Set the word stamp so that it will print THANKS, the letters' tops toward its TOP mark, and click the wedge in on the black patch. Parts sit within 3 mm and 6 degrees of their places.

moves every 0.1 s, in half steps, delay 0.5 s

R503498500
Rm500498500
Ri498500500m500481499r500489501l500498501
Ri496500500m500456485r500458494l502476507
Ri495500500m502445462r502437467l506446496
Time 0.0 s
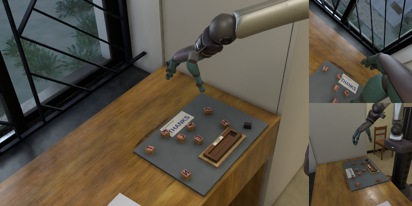C541 R513686489500600500421500562096t515488623i521606624m504606625r487607622l472604602e617600458

Rm502459456r503450448l507439468
Ri498500500m502483469r502477457l505462455
Rl501489465
Rm500499494l500500486
Rt500501500i500499500m500500496r500501495l500501494
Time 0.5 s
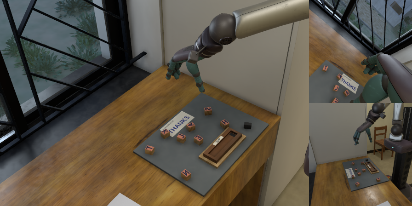C541 R513686489500600500421500562080t515488623i517606624m504561609r488562613l474577609e617600458

R507500505500506500500t500512501i500489501m500500497
R509502511500516500500t500514501i500488501
R517510525501536502500t500515501i500485501
R524520540501560502500t500513500i500486500
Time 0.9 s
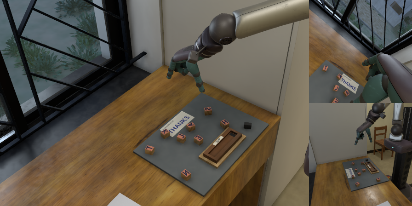C541 R513686489500600500421500562072t515488623i515605624m506544578r490539571l478538563e617600458

R531530552501578502500t500513500i500487500
R533538558501588502500t500513500i500488500
R533542558503590500500t500512500i500490500
R533548558503590500500i500495500
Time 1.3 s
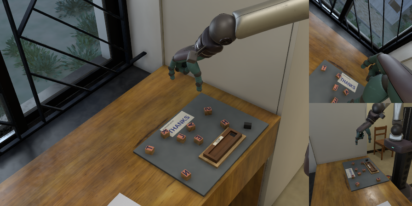C541 R514687491500600500427500568051t515502624i516592625m506544575r490540566l478539560e616600458

R535556557503590500500t500502500i500496500
R534562559503590500500t500498500i499500500
R536568558503590500500t501511497i501486497m500500498r500500498l501500498
R533572558502590499500t500501500i500499500m500500499r500500499l501500499
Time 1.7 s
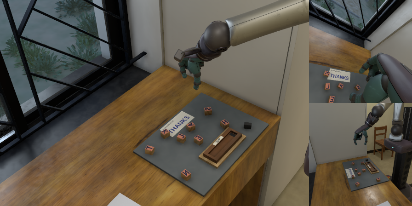C541 R519693500500600501467499594027t515517624i516576625m506544575r490540566l478539560e609602456

R535580557502588499500t501516497i502485497m500500498r500500498l500500498
R533586558502588499500t499496501i499506501m500500501r500500501l500500501
R533592558502588499500
R534596559502590499500
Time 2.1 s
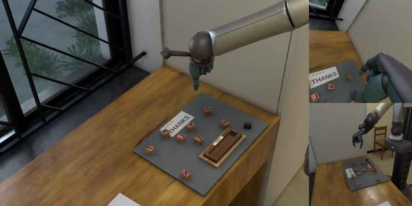C541 R524703510500600502520498598021t515521624i515571625m506544574r490540566l479539560e594608456

R534604559502590499500
R534608559502588499500
R530598550499576498500
R524574537499556498500
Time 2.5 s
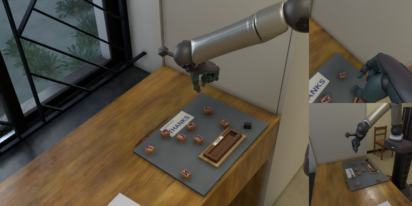C541 R530718520502600502567497574016t515525624i516569625m506544574r490540566l479539559e577619460

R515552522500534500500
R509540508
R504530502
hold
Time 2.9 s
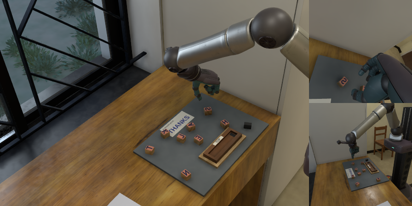C541 R535736530505600502595495531021t515522624i515572625m506544574r490540566l479539560e563636471

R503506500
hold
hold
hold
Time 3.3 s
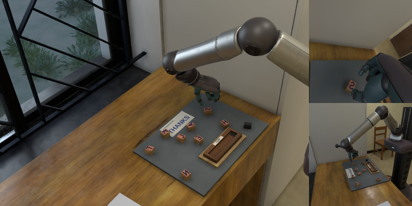C541 R537744532505600501599495516021t515522624i515572625m506544574r490540566l479539560e560643476

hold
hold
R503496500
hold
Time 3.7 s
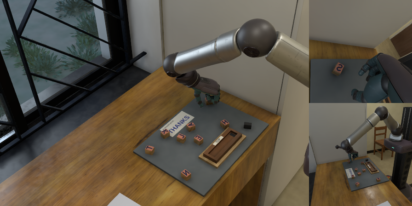C541 R537745532505600501599495516021t515522624i515572625m506544574r490540566l479539560e560643476

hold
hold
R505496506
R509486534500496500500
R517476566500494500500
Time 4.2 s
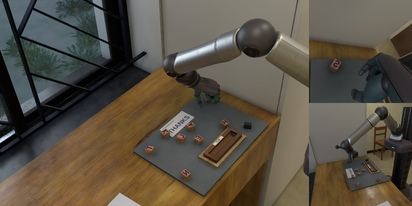C541 R537745532505600501599495516021t515522624i515572625m506544574r490540566l479539560e560643476

R521482591500490500500
R521498593500490500500
R515514567
R507518535
hold
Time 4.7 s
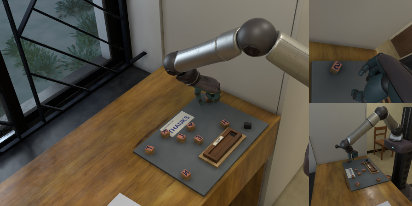C541 R538743537505600501598495518021t515522624i515572625m506544574r490540566l479539560e560643478

R503506500
hold
hold
hold
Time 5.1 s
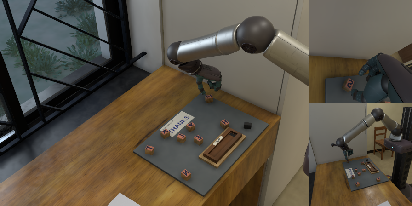C541 R540744550505600501597495522021t515522624i515572625m506544574r490540566l479539560e561646484

R502518499e499510511
R500536497
R500544497
R502534499
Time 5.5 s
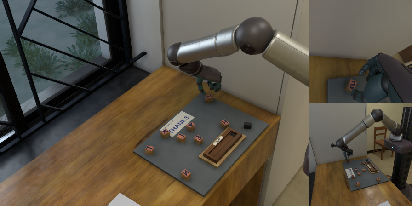C541 R540745550505600501597495522021t515522624i515572625m506544574r490540566l479539560e560647484

R500518500
hold
hold
R503498500
hold
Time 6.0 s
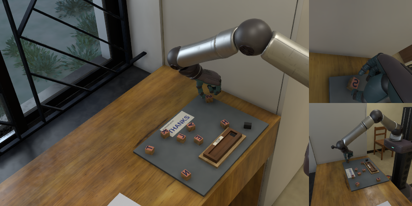C541 R540751549505600501597495522021t515522624i515572625m506544574r490540566l479539560e559650486

Rt501505500i500496500
hold
Rt500505500i500496500
Rt500504500i500496500
Rt500503500i500496500
Rt500504500i500496500
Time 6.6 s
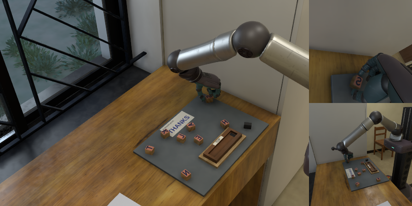C541 R540752549505600501597495522021t515522624i515572625m506544574r490540566l479539560e559651486

Rt500502499i500498499
Rt500506498i500494498m500500497r500500497l500500498
R503494500l501500497
R503464500i501494499m500500497r500500497
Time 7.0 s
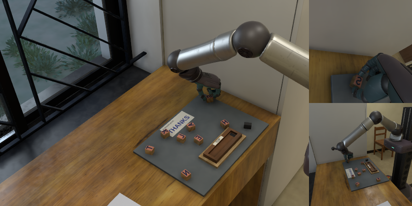C541 R540752549505600501597495522012t515528624i515567625m506544574r490540566l479539560e559651486

R503430498498498501500m500500497r500500497l501501497
R502418486500486503500m500500497r500500497
R501428469498472504500m500500497r500500497l500500498
R500456436498442504500m500500497r500500497l500500498
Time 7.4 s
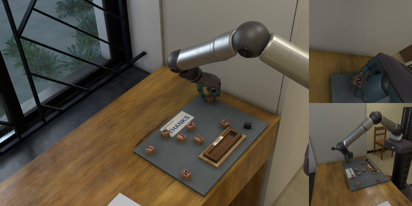C541 R540752549505600501597495522011t515529624i515566625m506544572r490540564l479539558e559651486

R497478406498416507500
R496494383496398508500t501506499m500500497r500501498l500501498
R494498377493392508500
R495498378492390506500e572420430
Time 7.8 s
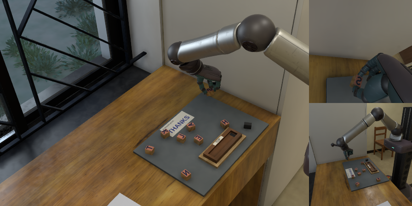C541 R540741547504600501596496529011t515529624i516566625m506544568r490540561l479540555e563641482

R495500378491390505500m500501499r500501499
R495500378490390503500
R494500377488392502500
R493498378488392502500
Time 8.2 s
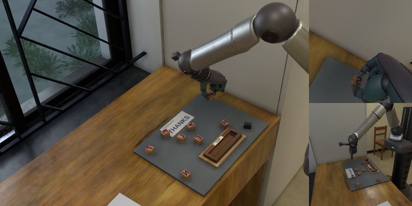C541 R539738530499600500567501574011t515529624i516566625m506544565r490541558l478541553e571625465

R493498378489392499500
R491498377489390499500
R492500381489394496500
R495510404492414496500
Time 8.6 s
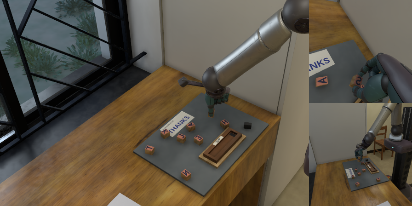C541 R537738509500600493508507599011t515529624i516566625m506545564r490542557l478541552e583614456

R496520434495440497500
R498530466
R500534487499488498500
R503526498
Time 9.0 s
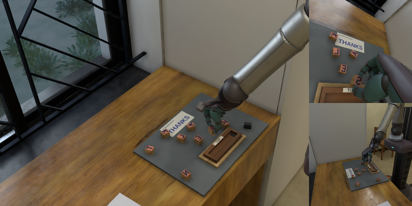C541 R536738487507599489446513583011t515529624i516566625m506545564r490542557l478541552e593608453

hold
R502502503500500503500
hold
hold
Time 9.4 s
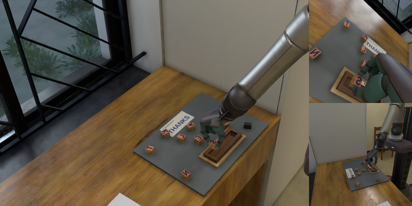C541 R535743478512599489426516566011t515529624i516566625m506545564r490542557l478541552e591610451

R503498500
Rt501507498i501492498r500501500
R500502497499502498500t501510498i501490498r499501499l500501499
R499508496i501490497m500500499
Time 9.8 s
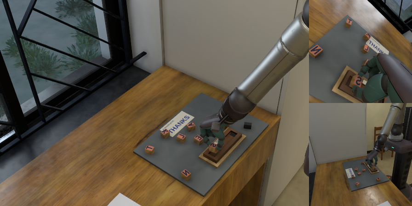C541 R535744479512599489426516565011t515529624i516566625m506545564r490542557l478541552e588611448

R498510494499504498500t501511497i501489497
R499510496499502498500r500501499
R499508498500502500500
R501506502502500503500
R504508499505500506500
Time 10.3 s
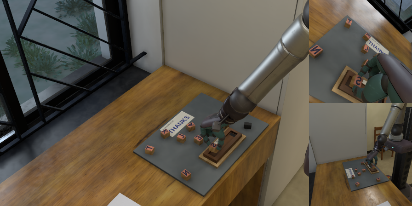C541 R535745478512599489426516566011t515529624i516566625m506545564r490542557l478541552e588612449

R508506497509500511500
R506502495513500513500e490572324
R506498495515500516500e501586321
R505500493516500518500
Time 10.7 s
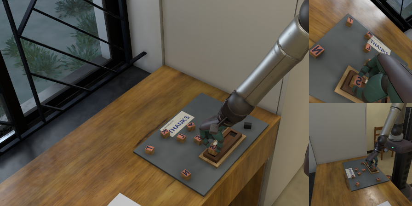C541 R535747478512599488427517567011t515529624i515565625m506545563r490543556l478542551e586613447

R505502493515500519500
R503504495511500514500
R499506496
R499506498502500503500
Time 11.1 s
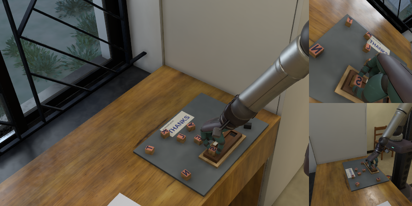C541 R535748478507600493427510567011t515529624i515565625m506545563r490543556l478542551e584623421

R500504500
hold
hold
Rt501509498i501492498
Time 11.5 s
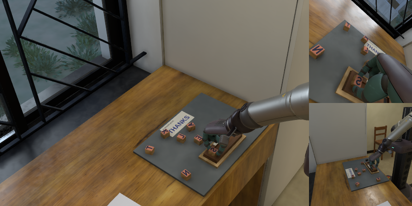C541 R535748477498600502426497567011t515529624i515565625m506545563r490543556l478542551e586637402

R501498502t500503499i500497499
Rt500499500i500501500
R501494502t500497500i500503500
R503478500t500495500i500505500
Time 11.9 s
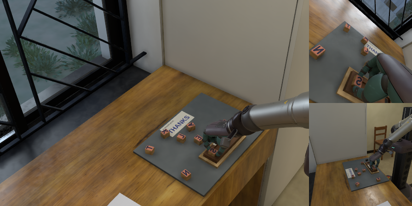C541 R535749476497600502426496567011t515529624i515565625m506545563r490543556l478542551e586638401

R501462502500502500500
R492458509500514500500i500502500m500499503r500499502l500499501
R479464519500530500500t500498500i500501500m500500506r500500504l500500503
R452478536500560500500t501498500m500500506r500499504l500499504
R432486549501584502500m500500506r500497504
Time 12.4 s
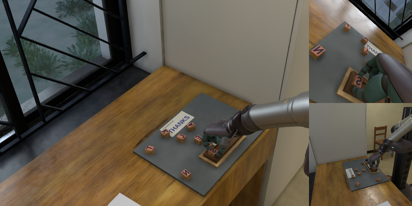C541 R535748476497600502426496567016t514526624i515569625m506545563r490543556l478542551e586636402

R416492562501606502500m500500502r500497504l501497504
R411496565502618499500m500500502r500499505l501498503
R408500568499624498500m500500502l501499503
R408502568499626498500r500500502
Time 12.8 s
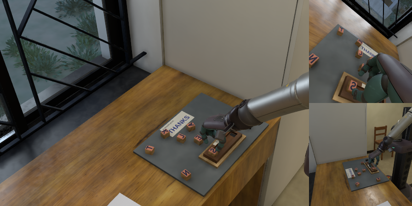C541 R532742479497600503438496578020t514523624i515571625m506544568r490543560l478541554e588624415

R413500564499618498500m500500502r500500501
R419498559499608498500m500500502l500500501
R427500553500596500500
R442512543500576500500
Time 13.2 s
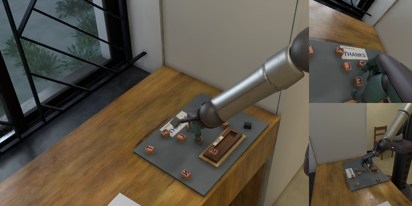C541 R516741490499600505499495600021t515522624i515572625m506544571r490540565l478539558e574627432

R458526531500556500500
R478536517500530500500
R492540506
R500542500
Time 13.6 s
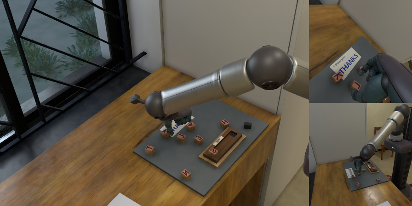C541 R501741501503600504562496579021t515522624i515572625m506544574r490540566l478539560e556647445

R502538499
hold
R501510502
hold
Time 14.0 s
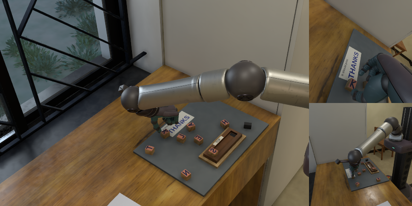C541 R496747505504600503579495561021t515522624i515572625m506544574r490540566l478539560e549662454

hold
hold
Rt500504500i500496500
hold
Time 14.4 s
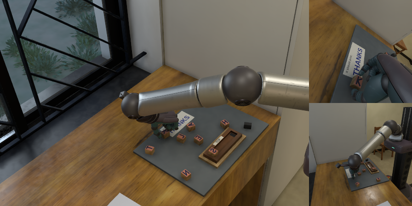C541 R496752505504600503579495561021t515522624i515572625m506544574r490540566l478539560e549665455

Ri500496500
Rt500503500i500496500
Ri500496500
Rt500503500i500496500
Rt500500501i500501500
Rt500502500i500497499l501500499
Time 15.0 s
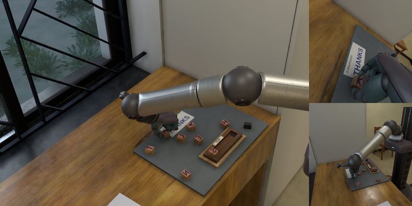C541 R496752505504600503579495561016t515525624i515569625m506544574r490540566l478539560e548665455

Rt500506498i501493498m500500497r500500497l501500497
Rt500506498
R503490500t500507499i501493499m500500497r500500497l501500497
R503458500m500500497r500500497l501501497
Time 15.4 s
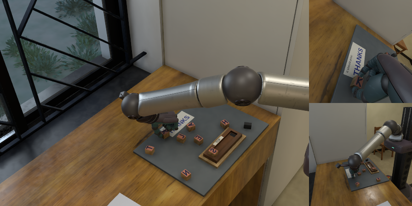C541 R496752505504600503579495561013t515527624i515566626m506544574r490540566l478539560e548665455

R506428498500504500500m500500497
R517416492498512501500m500500497r500500497l500501498
R536432484497528502500
R565458469495554507500t501506498m500500497r500501498l500501498
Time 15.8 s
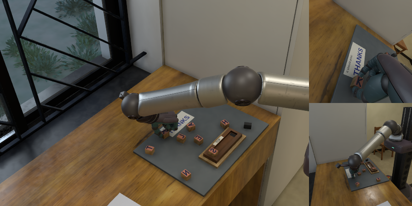C541 R496752505504600503579495561012t515527624i515564625m507544571r490540563l479539557e549665455

R590480456496578511500
R607494445496594514500
R615498442497598515500m500501499r500501499
R616498441498600514500
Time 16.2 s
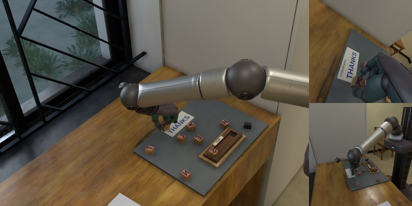C541 R498740504503600502583496556012t515528625i515564625m507544568r490540560l479540554e551657454

R617498438500600513500
R615498436503600513500e551434455
R609502441503596513500e545454431
R585510453503576510500e526484423
